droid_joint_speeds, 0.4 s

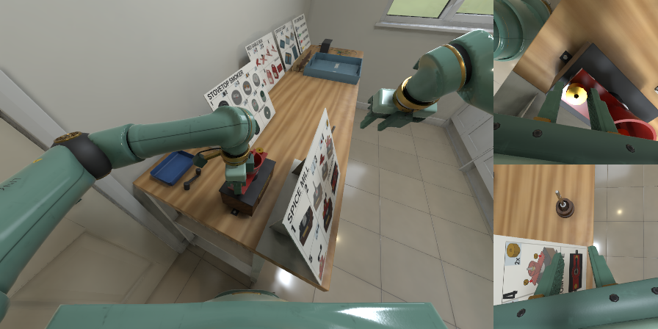R joints 89 66 -72 112 -146 106 23, 520 -362 1125, 46 -12 -88, -24 -97 1, 36. L joints 80 18 -81 104 117 -119 -143, 406 25 997, 1 -1 -100, 100 4 1, 35. Torso joints 374. Base. Head 0 49. Camera 131 -1 1407, 65 0 -76, 0 -100 0

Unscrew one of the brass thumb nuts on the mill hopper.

[0.00, 0.00, 0.00, 0.00, 0.00, 0.00, 0.00, 0.67, -0.01, -0.01, 0.01, -0.01, 0.02, -0.02, -0.13, 1.00, 0.000, 0.000, 0.000, 0.000, 0.00, 0.00]
